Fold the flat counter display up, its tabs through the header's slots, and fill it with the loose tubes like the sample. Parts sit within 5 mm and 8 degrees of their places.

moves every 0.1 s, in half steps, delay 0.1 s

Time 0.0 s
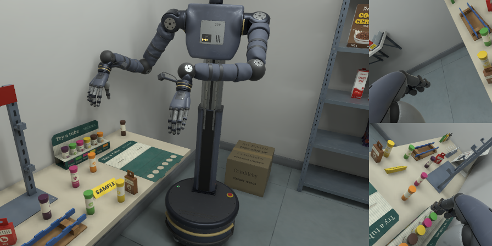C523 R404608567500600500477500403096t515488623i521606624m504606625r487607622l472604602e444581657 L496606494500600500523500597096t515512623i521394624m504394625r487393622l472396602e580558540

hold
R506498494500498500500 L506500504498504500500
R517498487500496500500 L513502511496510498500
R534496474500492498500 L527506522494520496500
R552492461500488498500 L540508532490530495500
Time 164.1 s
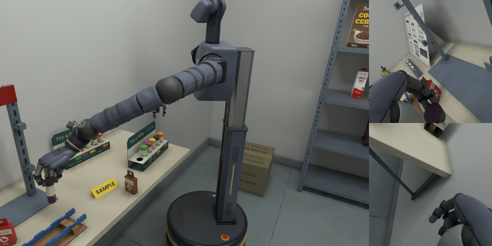C523 R466665665500600500421500439034t515513624i515580625m507543575r490540566l479539559e552600718 L390638444477597489570524567027t515477624i524435625m507435625r490458556l478458551e489563470

L560482574502514498500
L560484576502516498500
L560482578502516500500
L560484576500516498500
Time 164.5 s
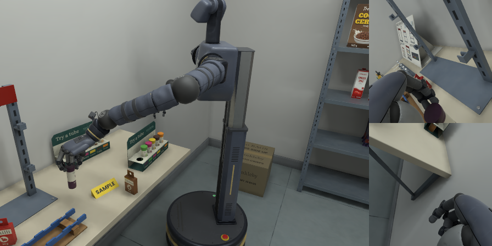C523 R466665665500600500421500439034t515513624i515580625m507543575r490540566l479539559e552600718 L403634460476597492577524559027t515477624i524435625m507435625r490458556l478458551e503560462

L560484576500516498500
L560484576502516498500
L562484576502516498500
L560482576502516498500
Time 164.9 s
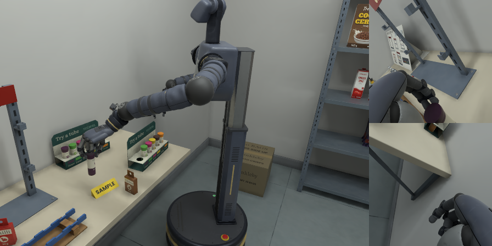C523 R466665665500600500421500439034t515513624i515580625m507543575r490540566l479539559e552600718 L416630477476597495584523549027t515477624i524435625m507435625r490458556l478458551e515560458

L558482573500516498500
L554486569500514498500
L547488561502512498500
L534490544502510498500t502487498m499505499r500499500
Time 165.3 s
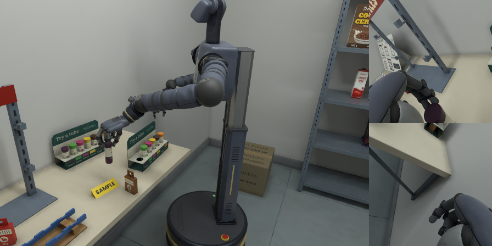C523 R466665665500600500421500439034t515513624i515580625m507543575r490540566l479539559e552600718 L429627492476597498589523540027t515477624i524435625m507435625r490458556l478458551e523560456

L522494527
L511498513500502500500
hold
hold
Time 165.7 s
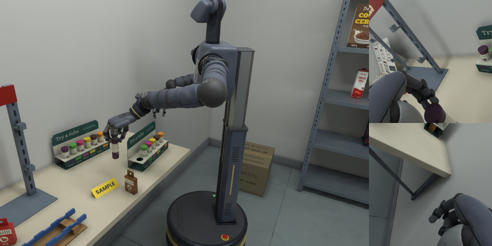C523 R466665665500600500421500439034t515513624i515580625m507543575r490540566l479539559e552600718 L433626498476597499590522537027t516477625i524435625m506435625r490457556l478458551e525560456

hold
L496500502 B499500501
R498500498 L494500504e490494499 B498500503
L492500504500502500500e488494499 B497500505
R496500496500498500500 L488498503e486496499 B496500507
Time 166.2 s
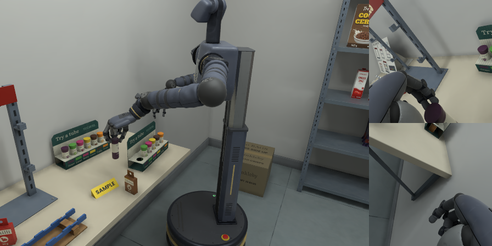C523 R466665665500600500421500438034t515513624i515580625m507543575r490540566l479539559e552600718 L433626498476597499590522537027t516477625i524435625m506435625r490457556l478458551e525560456

R496500494 L484498505500502500500e484498503 B495500509
R496498494500498500500 L479500509500502500500e478496505 B494500511
R496498494500498500500 L475500511500504500500e474492507 B493500513
R496500496500498500500 L471498514500504500500 B492500514
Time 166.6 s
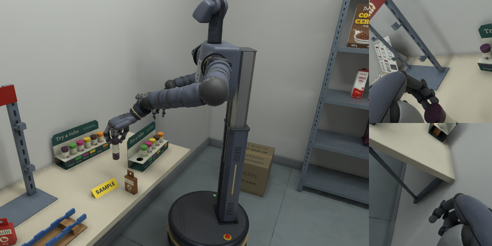C523 R465665661500600500424500435034t515513624i515580625m507543575r490540566l479539559e550601718 L434626496477597499590522538027t516477625i524435625m506435625r490457556l478458551e527559456

R496500496 L467498516500504500500 B491500516
R498500496500498500500 L463500520500504500500 B490500517
R498500496 L459500522500506500500 B489500519
R498500496 L455498523500506500500t500488497 B488500520
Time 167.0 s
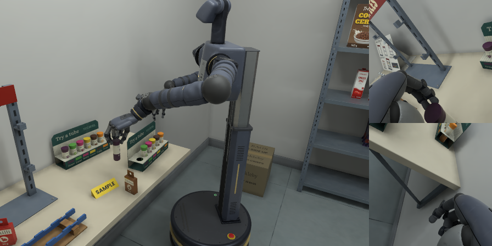C523 R466665656500600500428500430034t515513624i515580625m507543575r490540566l479539559e547602718 L435626494477597499589522539027t516477625i524435625m506435625r490457556l478458551e528558457

R498500496 L452498525500506500500 B487500521
R498500498500498500500 L448500527500508502500 B487500522
R498500498 L446500529500508502500 B487500523
L444498531500508500500 B486500523
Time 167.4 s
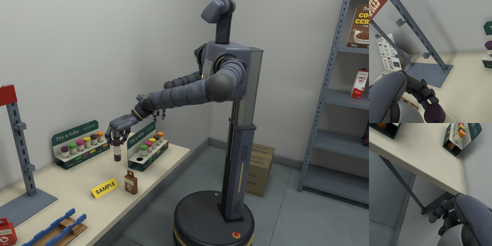C523 R467665651500600500434500425034t515513624i515580625m507543575r490540566l479539559e543603718 L436626493476597499589522540027t515477624i524435625m506435625r490457556l478458551e531557459

R498498498 L440498533500510500500 B485500523
R500498498 L440498535500510500500e441490525 B485500524
R500500498 L442498533500508500500 B486500525
L440498533500508502500 B486500525
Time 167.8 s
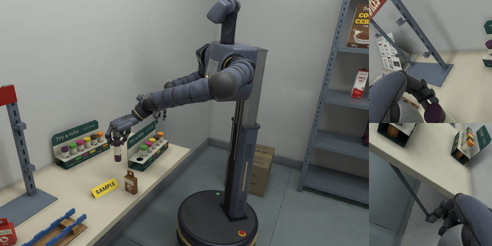C523 R470665645500600500439500421034t515513624i515580625m507543575r490540566l479539559e541603718 L436626492477597499589522540027t515477624i524435625m506435625r490457556l478458551e534556463

L438500533500510502500 B485500524
L440500535500510500500 B485500524
L442498537500508500500 B486500524
L442498535500508500500 B487500523
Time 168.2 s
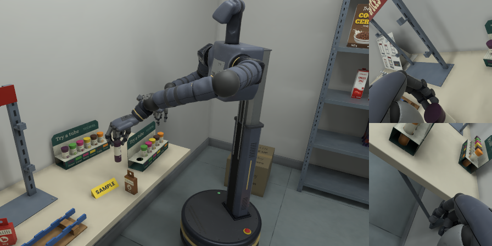C523 R472665639500600500445500417034t515513624i515580625m507543575r490540566l479539559e538603717 L437626492477597499589522540027t515477624i524435625m506435625r490457556l478458551e537555468

R500500502 L442500533500510500500 B487500522
R500500502 L442500533500510502500 B487500522
L446498533500508502500 B487500521
R502498502 L450498531500508500500e454496533 B488500519
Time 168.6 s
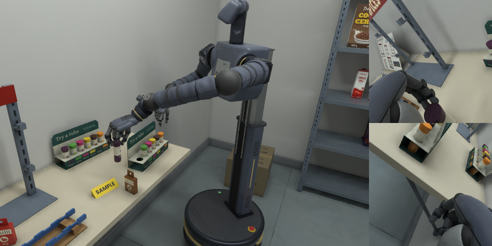C523 R475665635500600500451500413034t515513624i515580625m507543575r490540566l479539559e536603717 L436626492477597499589522540027t515477624i524435625m506435625r490457556l478458551e540556475

R502500506 L452500531500508500500 B490500518
R502500506500502500500 L454500531500506502500 B491500516
R500500504 L456500528500506500500 B491500514
R502500504500502500500 L460500526500508500500 B492500512
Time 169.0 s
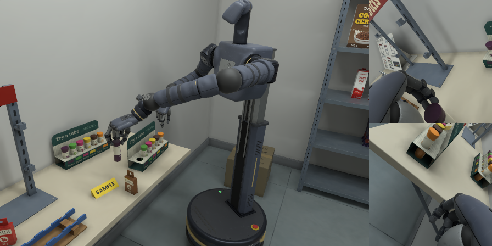C523 R478665632500600500455500411034t515513624i515580625m507543575r490540566l479539559e534602716 L435626493477597499589522540027t515477624i524435625m506435625r490457556l478458551e542556481

R504500506 L469498524500506500500 B493500511
R502500506 L473498522500504502500 B494500509
R500500506500502500500 L475498519500504502500 B495500507
R502500506 L479500515500504500500 B496500505
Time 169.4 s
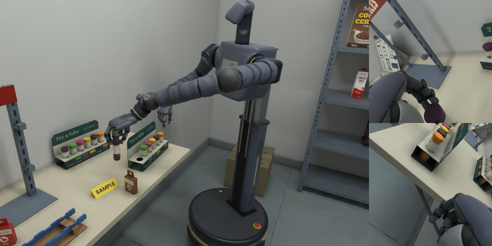C523 R480665631500600500457500410034t515513624i515580625m507543575r490540566l479539559e534601717 L435626494476597499590522539027t515477624i524435625m506435625r490457556l478458551e542557487

R502500506 L483500515500504500500 B498500504
R502500506500502500500 L489500513
R502500506 L491500510
R502500506500502500500 L494500508500502500500
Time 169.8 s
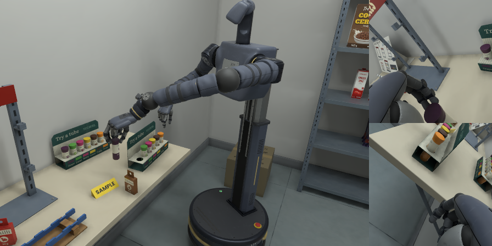C523 R481665631500600500456500410034t515513624i515580625m507543575r490540566l479539559e535601717 L433626496476597499590522538027t515477624i524435625m506435625r490457556l478458551e542558490

R502500506 L496500506
L498498504
hold
hold
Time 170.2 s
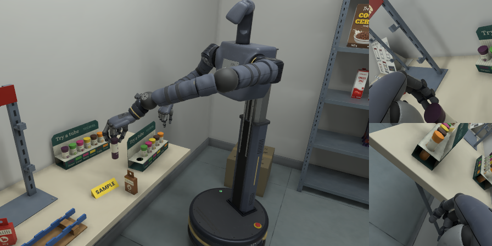C523 R481665632500600500456500410034t515513624i515580625m507543575r490540566l479539559e536600718 L432626497476597500590522537027t515477624i524435625m506435625r490457556l478458551e541558491

hold
L502492500
L504486504500502500500
L513480515500508500500
L524480527500514500500
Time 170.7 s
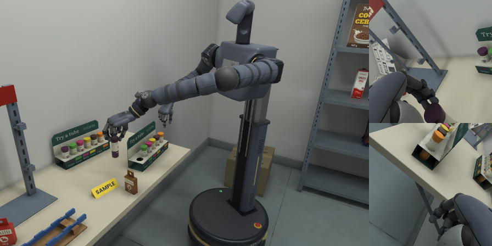C523 R481665633500600500456500410034t515513624i515580625m507543575r490540566l479539559e536600718 L433624498476597500591522535027t515477624i524435625m506435625r490457556l478458551e541557490

L538486544500522500500
L551494561500528498500
L558500569500532498500
L560506572500536500500
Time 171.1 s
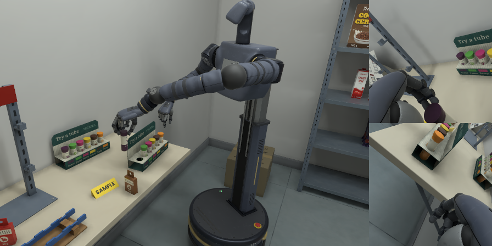C523 R481665632500600500456500410034t515513624i515580625m507543575r490540566l479539559e536600718 L442621509477597504596522519027t515477624i524435625m506435625r490457556l478458551e547553485

L552516563502532500500
L541526548502524498500
L526540532500514498500
L513550517500508498500
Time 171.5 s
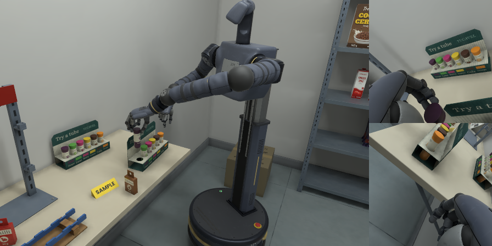C523 R481665632500600500456500410034t515513624i515580625m507543575r490540566l479539559e536600718 L452626522479597509598522498027t515477624i524435625m506435625r490457556l478458551e552554481

L506552506
L502548500
L500536500
L500522500
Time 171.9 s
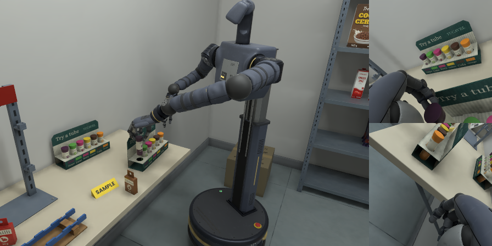C523 R481665632500600500456500410034t515513624i515580625m507543575r490540566l479539559e536600718 L454637523480598509598521496027t515477624i524435625m506435625r490457556l478458551e551561481

L500508500
L500502500
hold
hold
L500502498498500502500
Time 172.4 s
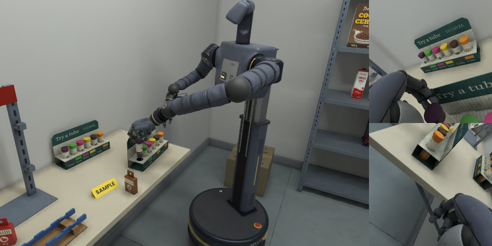C523 R481665633500600500456500410034t515513624i515580625m507543575r490540566l479539559e536600718 L454639523480597509598521496027t515477624i524435625m506435625r490457556l478458551e551564482

L500506498498502502500
L500512498498502502500
L500516498498502500500
L502518500498502500500
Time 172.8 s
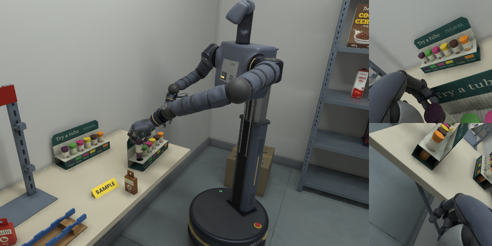C523 R481665632500600500456500410034t515513624i515580625m507543575r490540566l479539559e536600718 L453640523479597508597522495027t515477624i524435625m506435625r490457556l478458551e551565482

L502520500
L500524500
L500528500
L500532500
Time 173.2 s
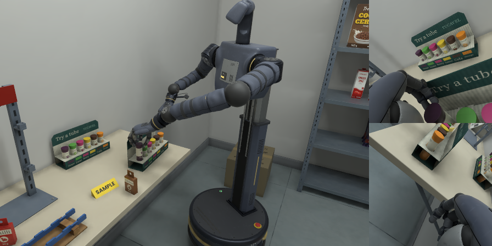C523 R481665633500600500456500410034t515513624i515580625m507543575r490540566l479539559e536600718 L454645523479597508597522494027t515477624i524435625m506435625r490457556l478458551e551569482

L500532500
L500526500
L500520500
L500510500
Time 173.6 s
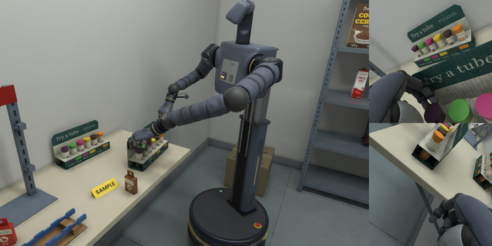C523 R481665632500600500456500410034t515513624i515580625m507543575r490540566l479539559e536600718 L453652523479597508597522494027t515477624i524435625m506435625r490457556l478458551e551574483

hold
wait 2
Lt500494499i499503499m500503499
L500500500t500501500i500501500m500501500
L500498500t500502500i500499500m500498500
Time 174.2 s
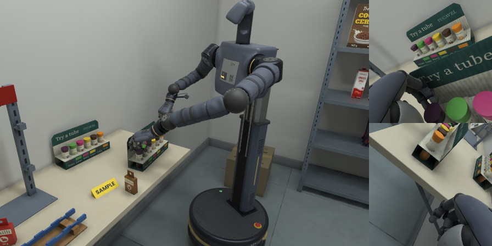C523 R481665633500600500456500410034t515513624i515580625m507543575r490540566l479539559e536600718 L453652523479597508597522494027t515477624i524434625m506435626r490457556l478458551e551575484

L500496500t500502500i500497500m500497500
L502492500t500503500i500496500m500496500
L504484500t500507500i500490500m500490500r500501502l500501501e500482496
L516476501498500498500t500514500i500484500m500483500r500502504l500500503
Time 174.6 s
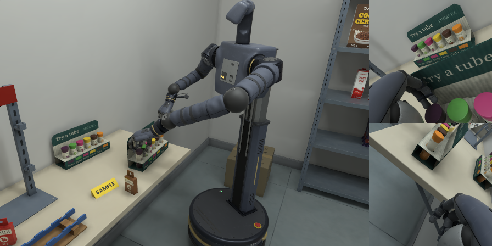C523 R481665632500600500456500410034t515513624i515580625m507543575r490540566l479539559e536600718 L454651523479597508597522494034t515480624i524431625m506431626r490457556l478458551e551574483

L532472502t500509500r500501503l500501503
L556474501498500494500r500501506l501502506
L576476500498500492500
L590480503497500490500r500501505l500500503
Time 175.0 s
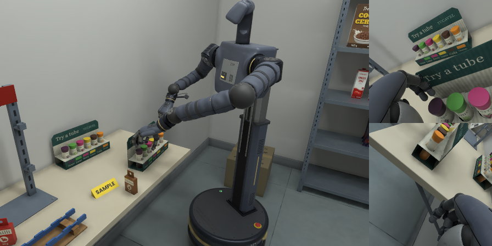C523 R481665633500600500456500410034t515513624i515580625m507543575r490540566l479539559e536600718 L463645523482598506598519493060t514491624i524416625m506416626r490459562l478460556e555569479

L598482506497500490500r500500502l500500502
L600484506497500488500r500500502
L600484504497500488500
L600486504497500488500e557472477
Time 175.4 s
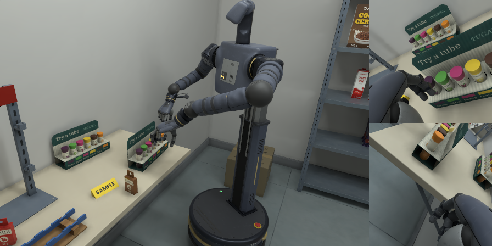C523 R481665632500600500456500410034t515513624i515580625m507543575r490540566l479539559e536600718 L485642524489599503599511494060t514491624i524416625m506415626r490460566l478461559e568564472

L600486504497502490500
L592486505497502490500
L580488505497500490500
L558492503498500492500
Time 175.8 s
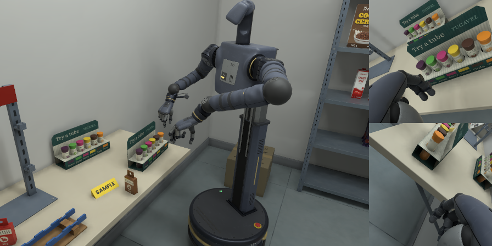C523 R481665632500600500456500410034t515513624i515580625m507543575r490540566l479539559e536600718 L506638525496600501600504493060t514491624i524416625m506415626r490460566l478461559e582560468

L536494502498500494500
L516498499
L504500500
hold
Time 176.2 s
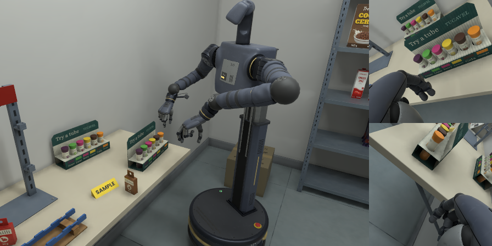C523 R481665633500600500456500410034t515513624i515580625m507543575r490540566l479539559e536600718 L513637525499600500600501493060t514491624i524416625m506415626r490460566l478461559e588559466

hold
hold
hold
hold
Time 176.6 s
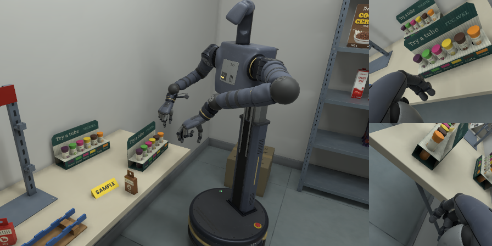C523 R481665632500600500456500410034t515513624i515580625m507543575r490540566l479539559e536600718 L513637525500600500600500493060t514491624i524416625m506415626r490460566l478461559e587559467

hold
hold
hold
hold
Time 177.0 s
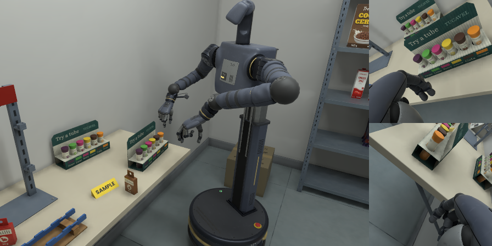C523 R481665632500600500456500410034t515513624i515580625m507543575r490540566l479539559e536600718 L513637525500600500600500493060t514491624i524416625m506415626r490460566l478461559e587559467

done
